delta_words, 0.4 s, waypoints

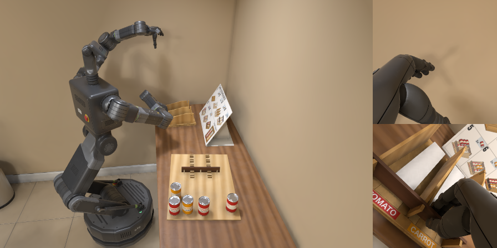R -170 1010 1600, 7 100 -6, 95 -5 31, 3, tips 15 38 125, 20 57 127, 3 54 126, -12 53 122, -28 50 109. L -183 477 1719, 19 87 46, -33 50 -80, 96, tips 15 12 123, 21 -106 124, 4 -106 125, -13 -107 122, -28 -104 102. Base. Camera 1843, 1 56 83, 100 -1 0

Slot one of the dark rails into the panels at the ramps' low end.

R left 1 down 1 tipaway 0 open 8t500494499i500506499m500507499r500507499l500508500 L right 0
